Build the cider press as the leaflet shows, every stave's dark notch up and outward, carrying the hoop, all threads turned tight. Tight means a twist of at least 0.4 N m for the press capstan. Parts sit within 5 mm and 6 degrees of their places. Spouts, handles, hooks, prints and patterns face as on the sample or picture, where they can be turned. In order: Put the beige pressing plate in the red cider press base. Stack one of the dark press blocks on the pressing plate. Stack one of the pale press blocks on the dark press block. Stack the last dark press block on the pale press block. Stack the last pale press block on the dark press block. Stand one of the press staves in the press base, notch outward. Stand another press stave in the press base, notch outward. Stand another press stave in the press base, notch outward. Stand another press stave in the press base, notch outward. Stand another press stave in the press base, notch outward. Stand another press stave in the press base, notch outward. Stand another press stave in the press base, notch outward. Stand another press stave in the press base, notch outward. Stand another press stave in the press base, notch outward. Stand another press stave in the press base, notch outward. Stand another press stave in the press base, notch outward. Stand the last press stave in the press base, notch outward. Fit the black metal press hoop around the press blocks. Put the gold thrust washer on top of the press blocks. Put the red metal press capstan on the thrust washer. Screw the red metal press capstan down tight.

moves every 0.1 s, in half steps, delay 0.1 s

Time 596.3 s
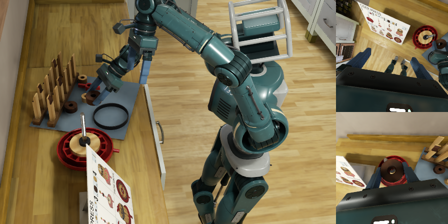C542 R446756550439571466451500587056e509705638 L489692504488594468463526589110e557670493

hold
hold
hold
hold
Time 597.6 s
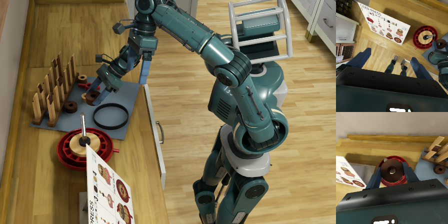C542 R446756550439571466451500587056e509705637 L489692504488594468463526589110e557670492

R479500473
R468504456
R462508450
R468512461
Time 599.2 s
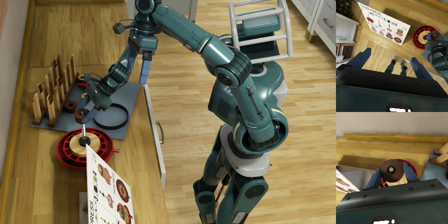C542 R437771539438571466451500587056e502713623 L489692504488594468463526589110e557670492

R503578501
R501578502e490538490
R501568502
R503554501
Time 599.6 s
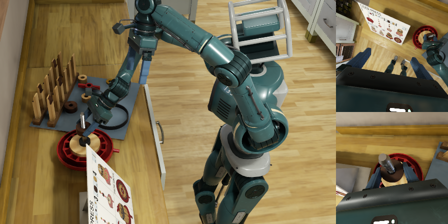C542 R437788539438571465451500587056e499721622 L489692504488594468463526589110e557670492

R503538501
R503526501
hold
R503502501
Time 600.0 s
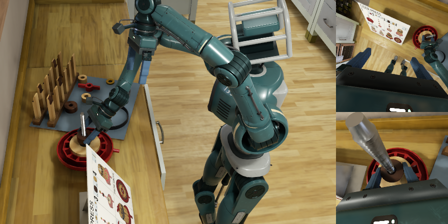C542 R437797539438571465451500587056e498727621 L488692504488594468463526589110e557670492

hold
hold
R503502501499500498519
hold
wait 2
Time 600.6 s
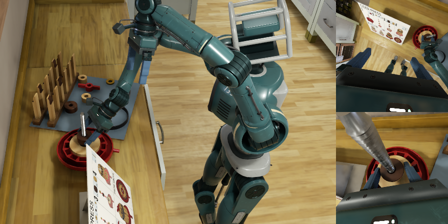C542 R437798539439571465451500587069e498727621 L489692504488594468463526589110e557671492

hold
hold
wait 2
R504488502
R509474508
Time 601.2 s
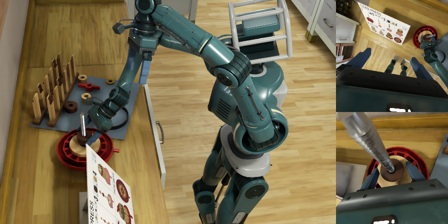C542 R437797539439571465451501587075e498727621 L489692504488594468463526589110e557670492

R518462519e510466524
R524456537502502499500
R520466567502508499500
R512486597502514499487
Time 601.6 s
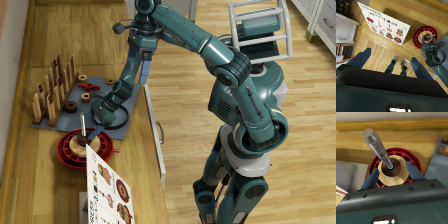C542 R441790543439571466452500587075e500721626 L489692504488594468463526589110e557670492

R494508617500516500500e528500583
R479522623500516500500e529508578
R472532623501514497500e530516571
R469536622501514497500e531540572
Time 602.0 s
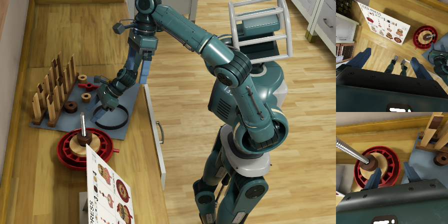C542 R440790566435571473461500592062e505721643 L489692505488594468463526589110e557670492

R467536623500516500500e532542567
R466534621501516502500
R468534620501516502500e536534553
R468534620501516502500e534536547
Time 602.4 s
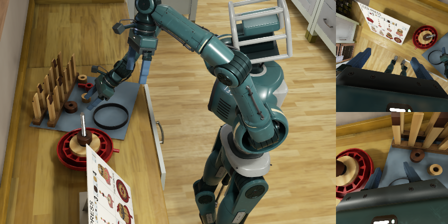C542 R434798593433572480472500596062e512728658 L489692505488594468463526589110e557670492

R468534620501516502500e531524537
R468532616501516502500
R475526596500512500500
R484518567498510501500
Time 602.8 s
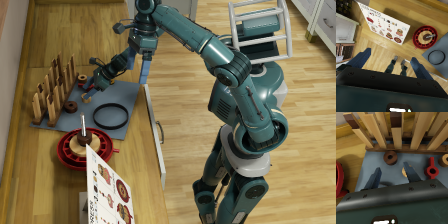C542 R428804615431571487482500598062e519734666 L489692505488594468463526589110e557671492

R492508535
R497502511
hold
hold
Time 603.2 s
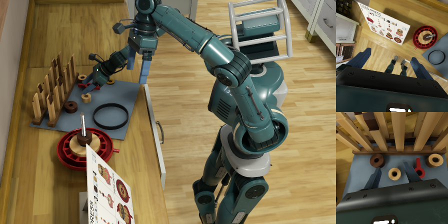C542 R424807627430571491487501599062e521735668 L489692504488594468463526589110e557671492

hold
R502512499
R502524499
R500540500
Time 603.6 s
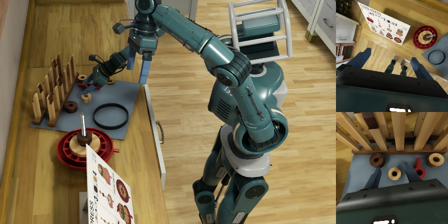C542 R425809627430571491487500599062e520736668 L489692504488594468463526589110e557671492

R500548500e488520488
R500550500e487518486
R500544500e488524488
R500532500
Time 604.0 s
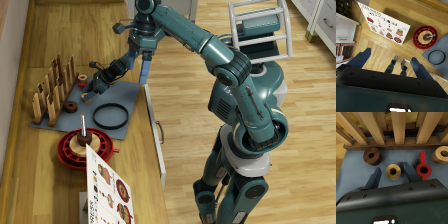C542 R424819627430571491487500599062e518740666 L489692504488594468463526589110e557670492

R500516500
R500504500
R500502500
hold
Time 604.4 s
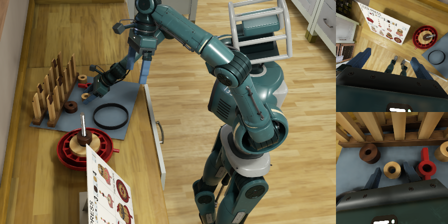C542 R424822627430571491488500599062e517743665 L489692504488594468463526589110e557670492

R500500500500500500460
R500500500500500500460
R500500500500500500460
R500500500500500500460
R500500500500500500460
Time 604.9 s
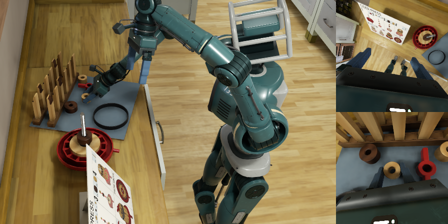C542 R424822627430571491488500599044e517743665 L489692504488594468463526589110e557670492

R500500500500500500490
R500500500500500500490
R500500500500500500490
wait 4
R500488500
R502474499
R503458494
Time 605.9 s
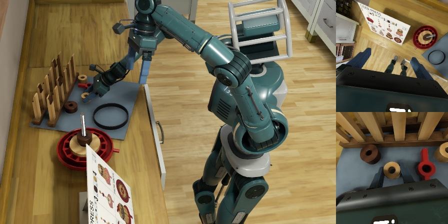C542 R424820627430570491487500599043e518742665 L488692504488594468463526589110e557670492

R505446481500498500500
R511432455502492499500e504462502
R519424429501488497500e498458497
R525426411501488497500e495460491
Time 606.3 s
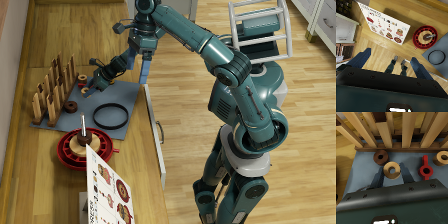C542 R426810622430571489485500599043e519737666 L489692505488594468463526589110e557670492

R526430406499488498500e488466484
R525432404500486500500e486466480
R525430404500486500500
R525432404500486500500
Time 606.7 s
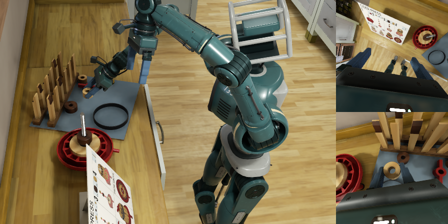C542 R432793600432571482474500597043e517729663 L489692505488594468463526589110e557670492

R525430404499486498500
R525432404499486498500e480460461
R525430404500486500500e481454455
R525432404500486500500
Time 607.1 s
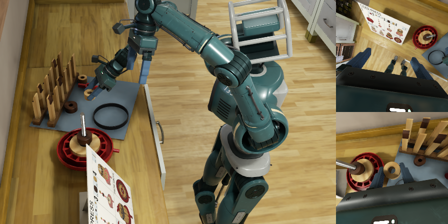C542 R438778580435572475465500594043e513721657 L489692505488594468463526589110e557670492

R526432406500486500500
R525432407498486501500
R525436411498488501500e487464450
R521446428498490501500e491468457
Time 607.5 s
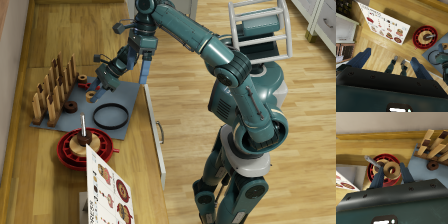C542 R443763560438572469455500589043e509714646 L489692504488594468463526589110e557671492

R515462450498492501500e495478468
R507482475e498492485
R500494493
hold
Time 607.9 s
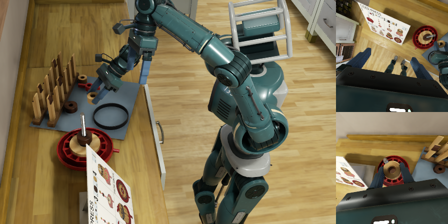C542 R446756551439571466451500587043e508708639 L489692504488594468463526589110e557670492

hold
hold
R490502487
R479502473
R469504455
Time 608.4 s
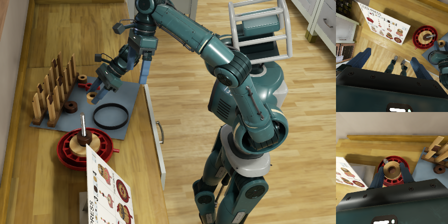C542 R445756550439571465451501587043e507709638 L489692505488594468463526589110e557671492

R464506449
R471510459
R480516474
R490520487
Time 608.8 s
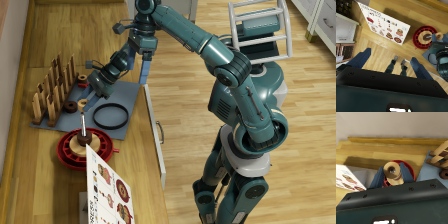C542 R438758540439571466451500587043e503711627 L488692504488594468463526589110e557671492

R498524497
R500528500
R501534502
R500548500
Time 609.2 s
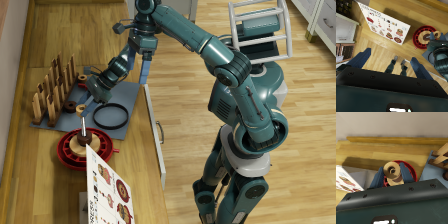C542 R437763539439571465451500587043e502713625 L489692504488594468463526589110e557671492

R500560500e493520495
R502574499
R500578500
R500574500
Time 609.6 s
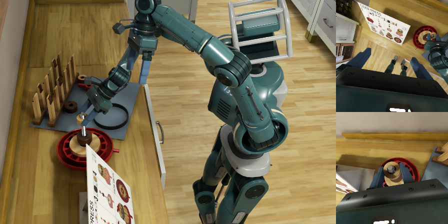C542 R437775539439571466451500587043e500718625 L489692504488594468463526589110e557670492

R501562502
R501542502
R500526500
R500512500
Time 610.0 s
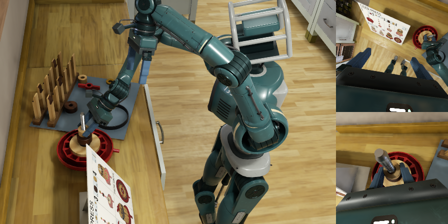C542 R437789539439571465451501587043e498726624 L488692504488594468463526589110e557670492

hold
hold
R500502500502500499520
hold
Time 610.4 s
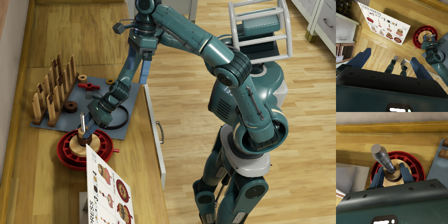C542 R437790539438571465451500587043e498727624 L489692504488594468463526589110e557670492

R500502500
hold
hold
hold
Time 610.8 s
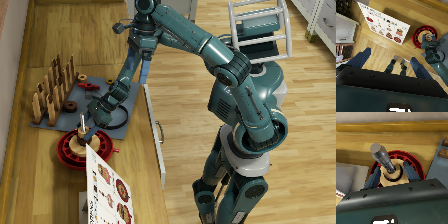C542 R437790539439571466451500587063e498727623 L489692504488594468463526589110e557670492

R506488503e503486505
R511476507e506480515
R519462517e510474524
R524458530500502500500e514470536
